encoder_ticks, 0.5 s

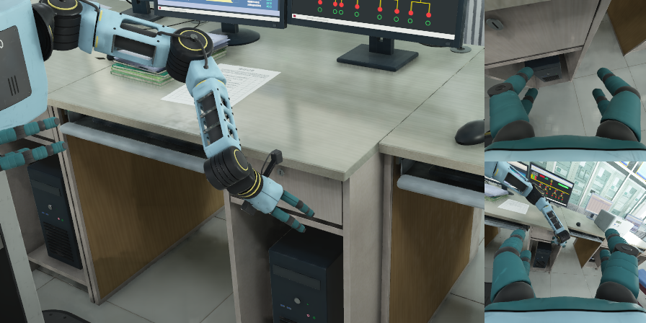R joints 2 49 5 131 121 -57 19, 388 -106 399, 18 98 -7, 92 -14 36, 112, tips 19 -66 131, 19 66 131, -19 66 131, -19 -66 131. L joints 68 39 -100 79 -139 90 40, 527 363 56, 15 65 -74, 97 -22 0, 92, tips 19 54 131, 19 -54 131, -19 -54 131, -19 54 131. Torso joints 589. Camera 1237 -691 841, -54 70 -46, 81 58 -7
2069,2601,2103,3543,3427,1399,2268,112,19,-66,131,19,66,131,-19,66,131,-19,-66,131,2819,2496,916,2949,471,3067,2503,92,19,54,131,19,-54,131,-19,-54,131,-19,54,131,589

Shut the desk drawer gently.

done
